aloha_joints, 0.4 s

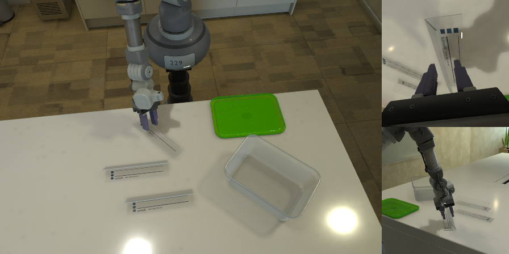R joints 35 42 17 117 9 1 -77, 520 -152 52, 41 2 -91, -63 73 -26, 36. Torso joints 314. Camera 1149 -66 993, -53 6 -84, 12 99 0
[0.613, 0.729, 0.289, 2.041, 0.159, 0.015, -1.344, 0.38, 0.314]

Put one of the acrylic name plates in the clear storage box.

[0.611, 0.738, 0.288, 2.037, 0.158, 0.010, -1.343, 0.00, 0.314]
